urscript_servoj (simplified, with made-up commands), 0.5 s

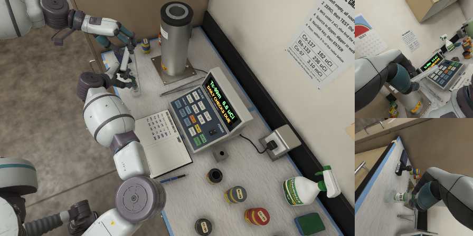R joints 143 -14 -92 87 -132 68 -154, 664 469 112, 70 -13 -70, 26 96 7, 4, tips 22 41 153, 24 75 155, 9 56 79. L joints 49 140 -22 109 -150 -29 -85, 668 471 307, 47 -22 -85, -76 40 -52, 20, tips 21 -36 153, 30 -76 155, 6 -77 154. Torso joints 270. Camera 571 -130 921, 23 38 -90, 91 -41 6
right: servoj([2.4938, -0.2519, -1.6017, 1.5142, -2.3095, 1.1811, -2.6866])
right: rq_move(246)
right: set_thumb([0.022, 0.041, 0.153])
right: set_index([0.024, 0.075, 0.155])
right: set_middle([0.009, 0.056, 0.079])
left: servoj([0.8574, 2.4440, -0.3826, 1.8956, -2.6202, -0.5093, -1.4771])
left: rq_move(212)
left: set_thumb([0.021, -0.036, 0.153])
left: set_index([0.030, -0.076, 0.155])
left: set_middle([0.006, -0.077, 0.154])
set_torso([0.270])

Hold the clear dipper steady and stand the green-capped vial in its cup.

right: servoj([2.4719, -0.2513, -1.6309, 1.5295, -2.3488, 1.1673, -2.6596])
right: rq_move(255)
right: set_thumb([0.023, 0.056, 0.149])
right: set_index([0.026, 0.061, 0.150])
left: servoj([0.8553, 2.4431, -0.3821, 1.8959, -2.6207, -0.5086, -1.4777])
left: rq_move(243)
left: set_thumb([0.022, -0.042, 0.152])
left: set_index([0.030, -0.070, 0.153])
left: set_middle([0.006, -0.076, 0.154])
